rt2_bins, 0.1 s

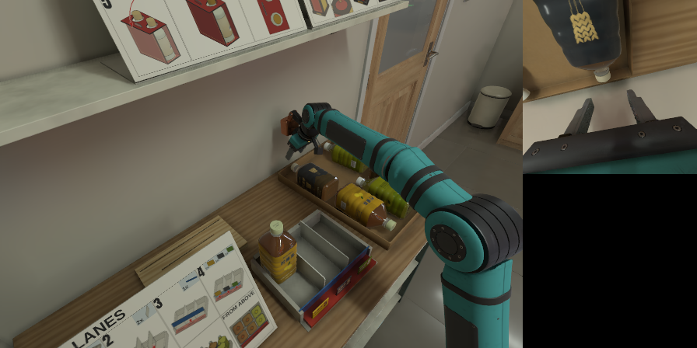R 776 -522 128, 43 -14 -89, 32 95 0, 60. Camera 392 309 769, 43 -65 -63, -86 -50 -7

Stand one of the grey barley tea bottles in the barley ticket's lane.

0 128 128 128 128 128 128 116
